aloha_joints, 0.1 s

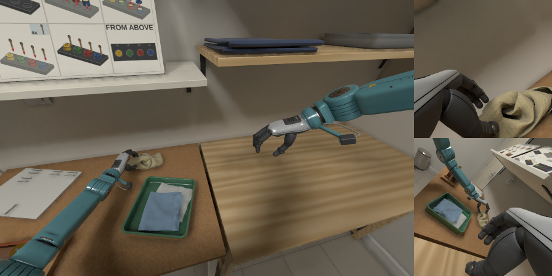R joints -14 133 -2 110 11 39 80, 447 -283 278, 8 19 -98, 37 91 20, 45, tips 15 17 124, 21 76 125, 4 76 125. L joints 45 25 -39 54 14 3 35, 720 244 57, 64 -24 -73, -74 7 -67, 36, tips 15 -21 124, 21 -72 125, 4 -72 126. Torso joints 284. Base. Head -12 38. Camera 162 -18 592, 77 -16 -62, -21 -98 0
[0.789, 0.442, -0.688, 0.943, 0.248, 0.048, 0.612, 0.38, 0.015, -0.021, 0.124, 0.021, -0.072, 0.125, 0.004, -0.072, 0.126, -0.246, 2.316, -0.034, 1.920, 0.189, 0.686, 1.394, 0.46, 0.015, 0.017, 0.124, 0.021, 0.076, 0.125, 0.004, 0.076, 0.125, 0.284, 0.000, 0.000, 0.000, -0.209, 0.664]

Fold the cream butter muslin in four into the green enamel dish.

[0.802, 0.427, -0.699, 0.897, 0.247, 0.075, 0.612, 0.38, 0.015, -0.021, 0.124, 0.021, -0.073, 0.125, 0.004, -0.072, 0.125, -0.246, 2.316, -0.034, 1.920, 0.189, 0.687, 1.394, 0.47, 0.015, 0.017, 0.124, 0.021, 0.077, 0.125, 0.004, 0.077, 0.125, 0.284, 0.000, 0.000, 0.000, -0.212, 0.664]
